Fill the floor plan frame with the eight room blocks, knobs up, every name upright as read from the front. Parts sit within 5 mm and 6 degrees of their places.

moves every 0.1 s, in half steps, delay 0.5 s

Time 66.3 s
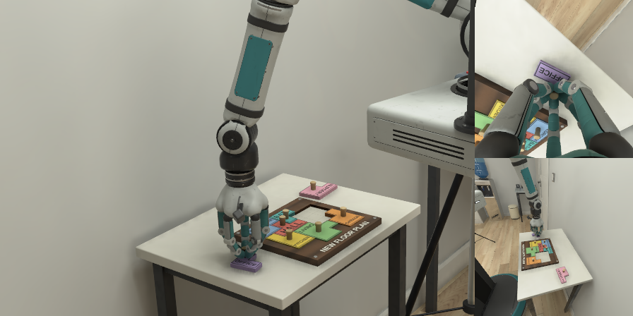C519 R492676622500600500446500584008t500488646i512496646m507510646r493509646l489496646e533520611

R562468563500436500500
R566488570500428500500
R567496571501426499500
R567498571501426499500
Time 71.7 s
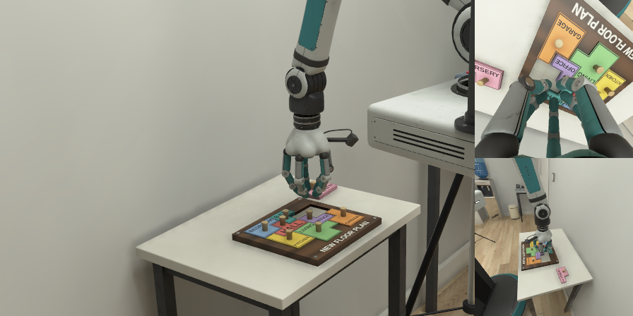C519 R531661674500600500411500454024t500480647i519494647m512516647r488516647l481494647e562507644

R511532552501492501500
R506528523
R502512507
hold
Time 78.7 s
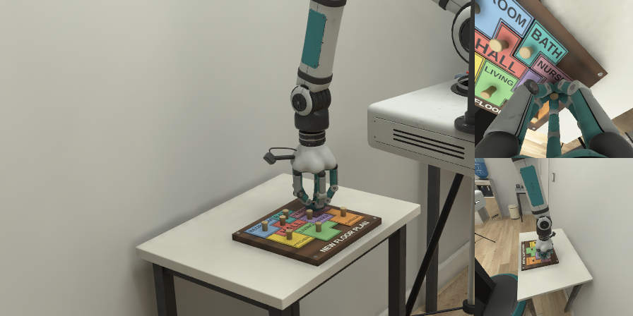C519 R533674673500600500581500558008t500488646i511496646m507510646r493510646l489496646e557516647

hold
Rt500499500i501500500m500501500r500501500
Rm501501500r499501500l499500500
Rt500497500i503499500m502502500r498502500l497499500
Rr498502500
Ri503499500m502502500l497499500
Rt500498500m501502500
R501494499i502500500
R501476499
R503452500t500498500i502499500m501502500r499502500l498499500
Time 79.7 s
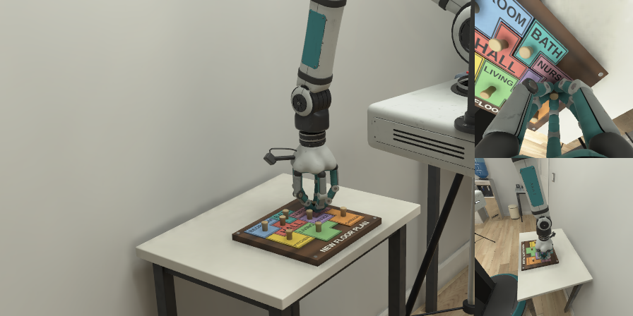C519 R533675673500600500581500558014t500486646i513495647m509512647r491512646l486495646e557516647

R503418500501492501500t500495500i505498500m503504500r497505500l495498500
R504392496500480500500t500492500i508497500m505507500r495507500l492498500
R503384494500464500500t500490500i510497500m506509500r493509500l490497500
R503390491500448500500t500489500i511497500m507509500r493509500l489497500
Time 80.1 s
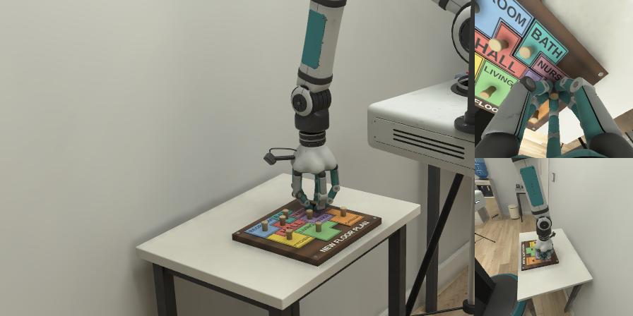C519 R533674673500600500581500558019t500483646i516495646m510514647r490514646l484494646e557514646

R503398491499432499500
R503406491499424499500
R504412490499420499500
R504418490499422499500
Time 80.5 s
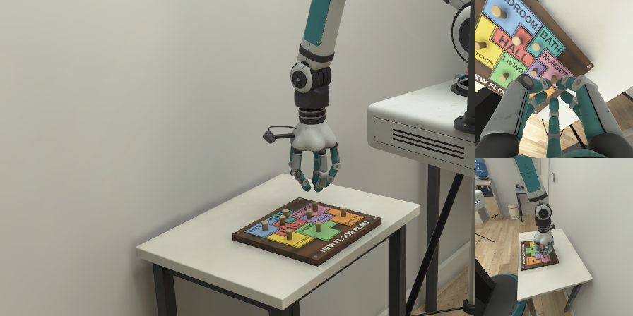C519 R533655672500600501575500566031t500476646i522493646m514519647r487519646l478493646e566499637

R503434491500438500500
R503456494500458500500
R503478497499480499500
hold
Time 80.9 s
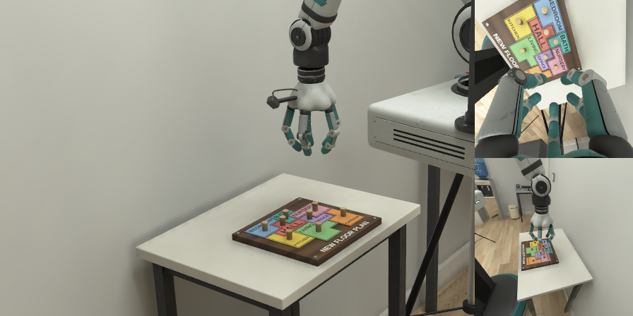C519 R533633670500600501532500595050t500467646i531490646m519526647r481526646l469490646e577487625

R503500500499500501500
hold
hold
hold
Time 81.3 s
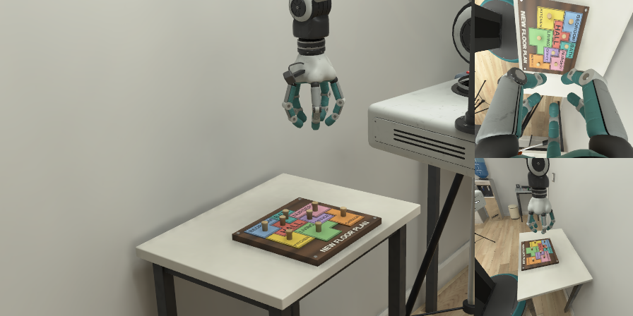C519 R534621669500600501493499600050t500467646i532490646m520527647r481527646l469490646e582483619

hold
hold
hold
hold
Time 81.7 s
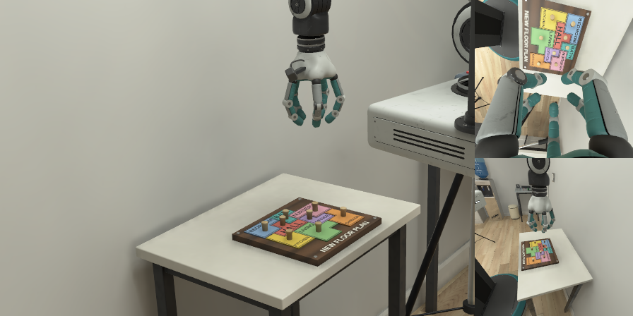C519 R534621669500600500491500600050t500467646i532490646m520527647r481527646l469490646e582483619

hold
hold
hold
hold
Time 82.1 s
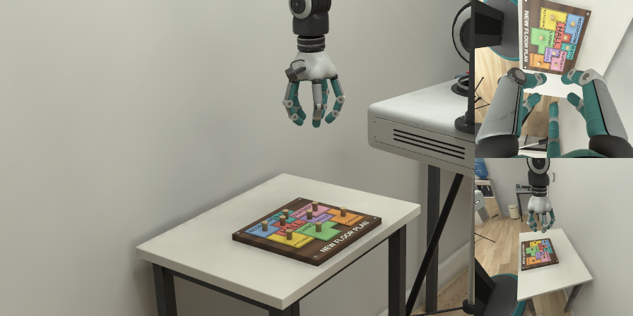C519 R534621669500600500491500600050t500467646i532490646m520527647r481527646l469490646e582483619

hold
hold
hold
hold
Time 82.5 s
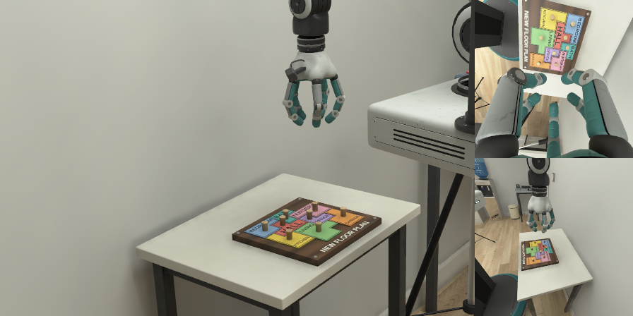C519 R534621669500600500491500600050t500467646i532490646m520527647r481527646l469490646e582483619

done
